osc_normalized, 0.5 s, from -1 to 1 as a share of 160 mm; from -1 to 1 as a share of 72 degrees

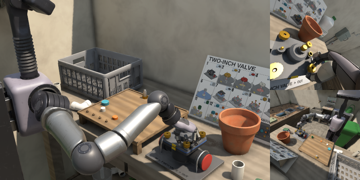R 444 -424 122, 1 0 -100, 84 -54 1, 28, tips 12 19 105, 20 59 105, 6 59 105, -8 34 55. Base. Camera -179 -1133 768, 47 78 -42, 85 -53 -4

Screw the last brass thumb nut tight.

[0.000, 0.000, 0.000, 0.000, 0.000, 0.000, 0.87, 0.012, 0.108, -0.026, -0.008, -0.052, -0.008, -0.003, -0.062, -0.016, 0.000, 0.000, 0.000, 0.000, 0.000, 0.000]
